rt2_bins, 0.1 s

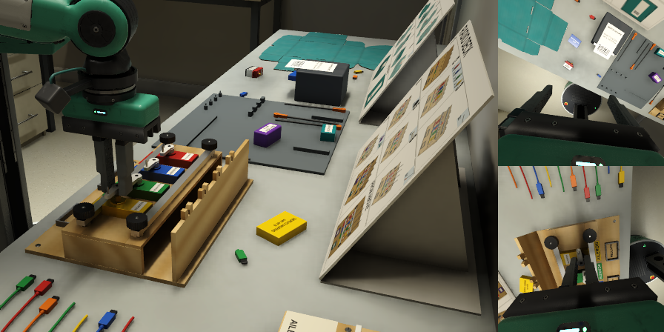R 366 -648 90, 0 0 -100, -96 29 0, 14. L 563 111 319, 0 0 -100, 0 -100 0, 110. Base. Camera 526 -1298 431, 2 90 -43, 100 0 3

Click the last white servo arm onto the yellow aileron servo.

0 128 128 127 128 128 128 255 128 128 128 128 128 128 0 128 128 128
